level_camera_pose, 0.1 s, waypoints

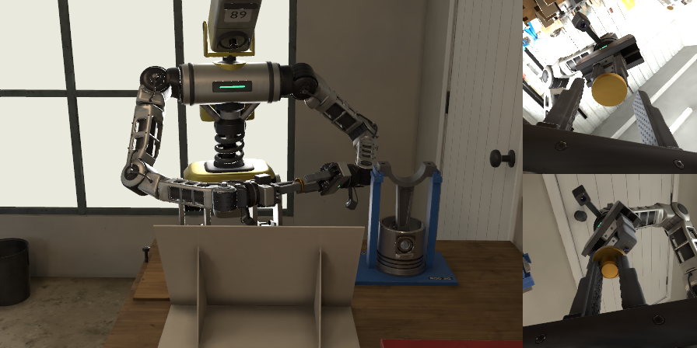R 87 546 1613, 88 0 48, -48 9 87, 19. L 118 546 1630, -87 0 -49, 35 -70 -62, 56. Base. Camera 737, 0 30 95, 100 0 0
R522636653588500548452509587019 L530636657413500451535430438056 B500500500

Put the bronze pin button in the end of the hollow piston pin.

R522636653587500549452509587000 L529636657412501452534430437056
